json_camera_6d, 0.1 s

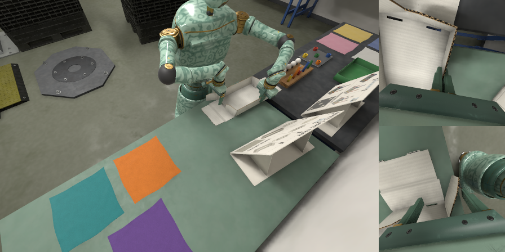R 160 -176 1070, -1 56 83, -53 -70 47, 93. L 441 -162 1061, -3 53 85, 53 73 -43, 2. Base. Camera 818, 0 -57 -82
{"right": {"position": [0.160, -0.176, 1.070], "rotation": [-0.849, 0.433, -0.304, -0.529, -0.703, 0.475], "gripper": 0.093}, "left": {"position": [0.441, -0.162, 1.061], "rotation": [0.846, -0.437, 0.306, 0.533, 0.727, -0.434], "gripper": 0.002}, "base": [0.000, 0.000, 0.000]}

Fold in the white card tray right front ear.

{"right": {"position": [0.159, -0.163, 1.064], "rotation": [-0.849, 0.434, -0.302, -0.529, -0.703, 0.475], "gripper": 0.091}, "left": {"position": [0.440, -0.158, 1.067], "rotation": [0.845, -0.439, 0.304, 0.533, 0.727, -0.433], "gripper": 0.000}, "base": [0.000, 0.000, 0.000]}
